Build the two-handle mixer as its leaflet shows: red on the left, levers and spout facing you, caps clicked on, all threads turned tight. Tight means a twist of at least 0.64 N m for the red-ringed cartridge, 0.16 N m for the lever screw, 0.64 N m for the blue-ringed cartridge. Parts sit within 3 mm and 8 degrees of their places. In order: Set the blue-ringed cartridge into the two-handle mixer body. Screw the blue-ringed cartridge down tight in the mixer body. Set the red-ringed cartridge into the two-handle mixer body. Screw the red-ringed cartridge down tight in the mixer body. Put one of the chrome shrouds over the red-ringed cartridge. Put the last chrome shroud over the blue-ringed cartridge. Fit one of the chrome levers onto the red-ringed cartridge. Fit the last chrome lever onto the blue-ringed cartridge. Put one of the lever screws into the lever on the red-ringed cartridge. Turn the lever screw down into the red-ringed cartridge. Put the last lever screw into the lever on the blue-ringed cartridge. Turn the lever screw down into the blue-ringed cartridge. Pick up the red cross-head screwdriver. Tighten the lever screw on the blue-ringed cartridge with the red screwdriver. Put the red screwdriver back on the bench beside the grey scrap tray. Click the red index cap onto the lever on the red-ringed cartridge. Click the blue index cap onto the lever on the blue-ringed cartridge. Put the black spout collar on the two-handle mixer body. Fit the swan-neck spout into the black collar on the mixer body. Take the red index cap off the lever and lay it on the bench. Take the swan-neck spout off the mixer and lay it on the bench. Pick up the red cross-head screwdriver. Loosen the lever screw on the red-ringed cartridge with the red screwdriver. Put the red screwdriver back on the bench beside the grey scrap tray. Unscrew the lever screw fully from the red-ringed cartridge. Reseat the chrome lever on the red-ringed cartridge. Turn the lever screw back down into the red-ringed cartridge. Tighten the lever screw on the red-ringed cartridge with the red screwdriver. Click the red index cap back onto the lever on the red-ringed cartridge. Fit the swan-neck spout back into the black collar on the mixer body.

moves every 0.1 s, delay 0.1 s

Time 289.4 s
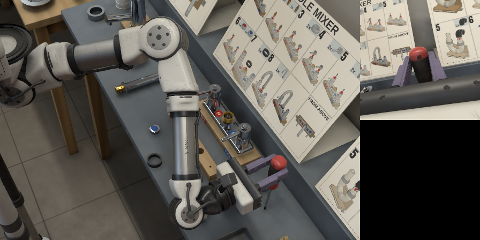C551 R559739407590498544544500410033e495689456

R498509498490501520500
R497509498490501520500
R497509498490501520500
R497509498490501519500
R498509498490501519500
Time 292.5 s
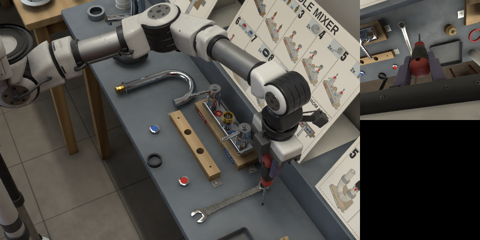C551 R551735403500600500544500410031e495695472

R496466511500491500500
R492457523500484500500
R487458538499480500500
R484465549499480500500
R482474557499479501500
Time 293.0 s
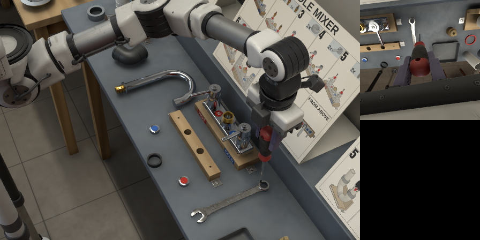C551 R548719412500600499560499420031e491687478

R481480559499479501500
R481484560499479501500
R481486561499479501500
R480487561499478501500
R480488561500478501500
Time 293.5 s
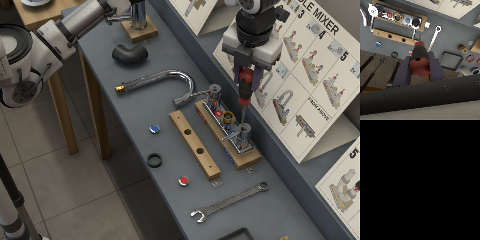C551 R539708442500600497585498448031e476682502

R481490561500479501500
R481493560499480502500e466503532
R483501553499482502500e467503528
R487508543500484501500e467495521
R492513527500489501500e475495514
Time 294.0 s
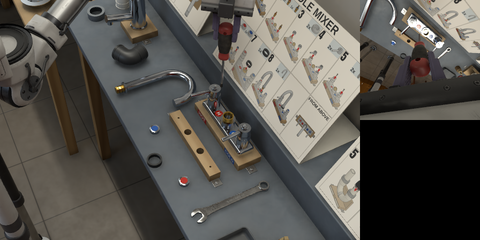C551 R529704473500600495598499483031e458682520

R496515512500493500500
R499511503500497500500
hold
hold
hold
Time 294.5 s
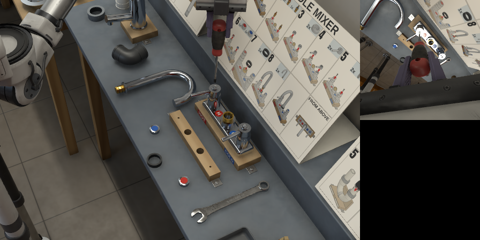C551 R527710481500600495600500494031e452681524

R501500500
hold
R501500500
R501500500
hold
hold
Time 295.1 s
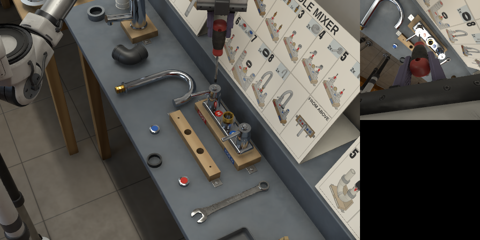C551 R528710481500600495600499494031e452681524

hold
R500506501
R500512501
R500514501
R500511500
R500507500
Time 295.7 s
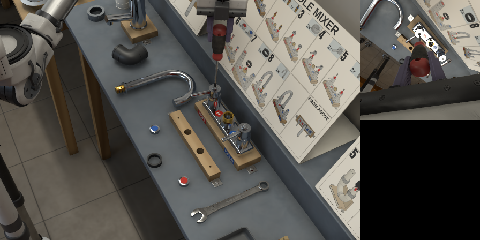C551 R527713481500600495600499494031e452683525

hold
R501507501
hold
hold
R501506501500505501500
R501505501500515501500
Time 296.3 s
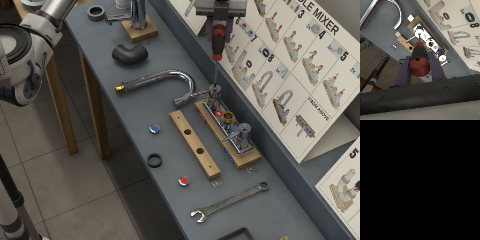C551 R527713481501600495600499494031e452683525

R501505501500521500500
R500505501500524500500e503504500
R500504500500524500500e498495499
R501504500500524500500e500495498
R501504501500518500500e501499499
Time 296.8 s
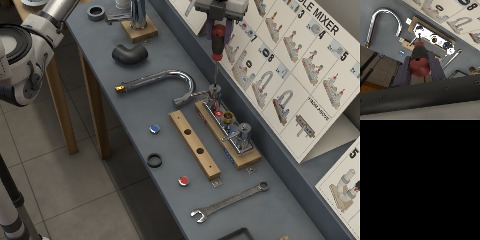C551 R527714481499600495592499461031e453684525

hold
R500504500500503500500
hold
hold
R501504501500506500500
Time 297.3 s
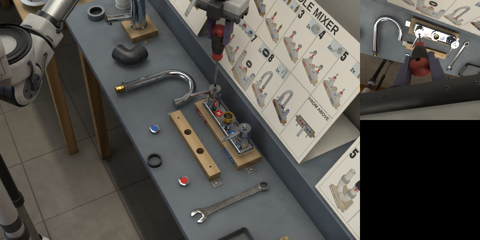C551 R527714481498600495585499447031e453684524

R501504501500514500500
R501504501500515500500
hold
R500504500500503500500
hold
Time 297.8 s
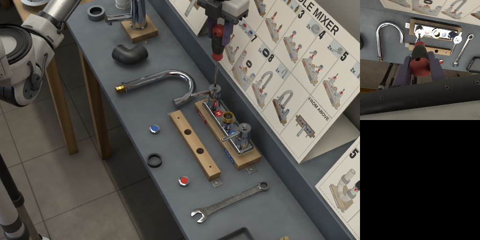C551 R527714481497600496576499435031e454685524

hold
R501502501500498501500
R501500501500495501500
R500494500500494500500
R500486499
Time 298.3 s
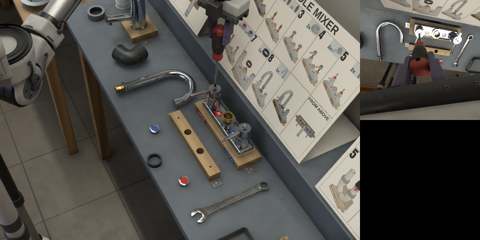C551 R528714481497600496578500437031e454684524

R507481486500500500500
R517483467500503500500
R525489451500504500500
R528494445500504500500
R527498448500504500500
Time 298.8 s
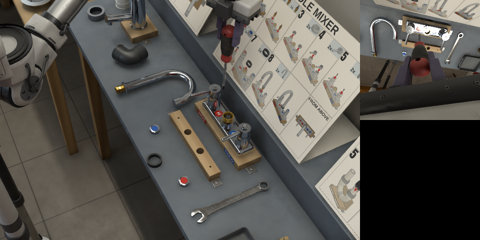C551 R534707469497600496577500437031e462680515

R525501454500503499500
R518505465500502499500
R511510479500502499500
R505510491
R502505497
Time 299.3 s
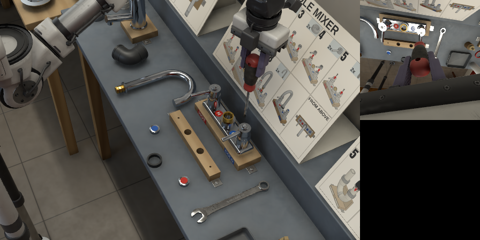C551 R544708448497600496574500433031e476679500

hold
hold
hold
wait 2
R499500500
hold
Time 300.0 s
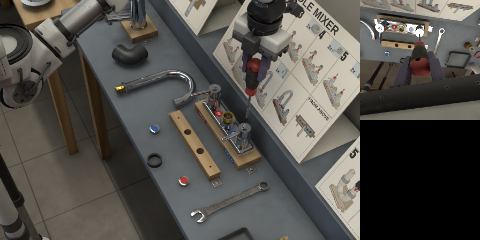C551 R545710448497600496574500432031e477680500

hold
R500501500
R500507500
R500513500
R500514500
R500512500
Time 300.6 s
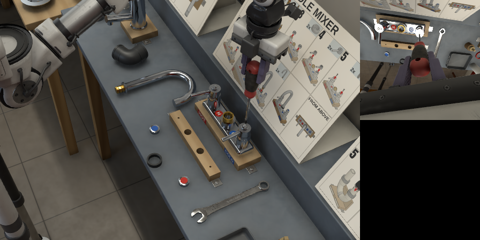C551 R544712448497600496574500432031e476681501

hold
R501507500
hold
hold
R501506501500509501500
